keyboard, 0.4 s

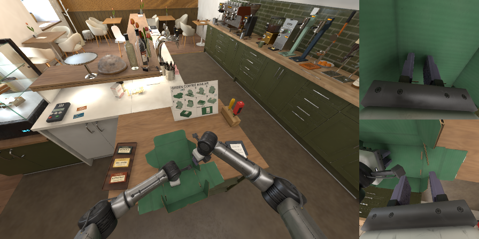R 108 647 273, -12 99 -7, 85 13 51, 40. L -28 792 206, 6 100 2, 25 0 -97, 22. Base. Head -4 49. Camera 1715, 0 75 66, 100 0 0

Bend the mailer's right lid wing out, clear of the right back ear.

R> a3 r44 w71 k4 q14 j8 L> a26 f7 s1 q3
